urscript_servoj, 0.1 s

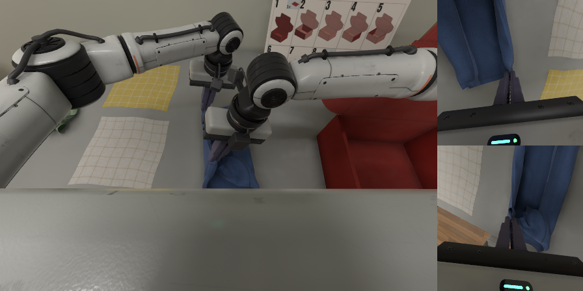R joints 81 29 -93 121 81 -69 87, 328 10 89, -3 32 -95, 9 -94 -33, 4. L joints 79 2 -90 62 70 -94 66, 538 47 44, 7 24 -97, -12 97 23, 4. Torso joints 345. Base. Head 0 62. Camera 134 0 515, 47 0 -88, 0 -100 0
servoj([1.4220, 0.5054, -1.6157, 2.1090, 1.4171, -1.2060, 1.5110]) # right
rq_move(247) # right
servoj([1.3769, 0.0428, -1.5778, 1.0786, 1.2299, -1.6396, 1.1599]) # left
rq_move(248) # left
set_torso([0.345])
set_base([0.000, 0.000, 0.0000])
set_head([0.0016, 1.0823])

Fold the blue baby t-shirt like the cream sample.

servoj([1.3828, 0.6288, -1.6086, 2.1472, 1.4223, -1.1494, 1.4175]) # right
rq_move(244) # right
servoj([1.3770, -0.0132, -1.5953, 1.0196, 1.2149, -1.6523, 1.1655]) # left
set_base([0.000, 0.000, -0.0002])
set_head([0.0006, 1.0810])
